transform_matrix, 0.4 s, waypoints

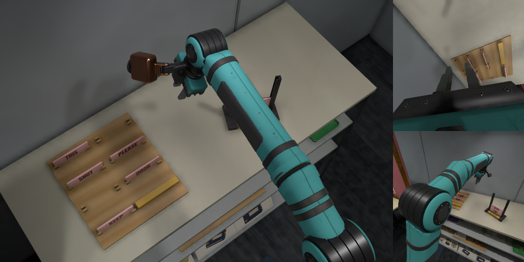R 824 -170 1050, 27 15 -95, -88 43 -18, 30. Camera 281 356 2244, 31 -35 -89, -71 -70 2
matrix: -0.383 -0.884 0.268 0.824 -0.890 0.431 0.148 -0.170 -0.246 -0.182 -0.952 1.050; gripper: 0.030

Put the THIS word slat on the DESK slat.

matrix: -0.266 -0.939 0.217 0.904 -0.919 0.316 0.238 -0.028 -0.292 -0.136 -0.947 0.991
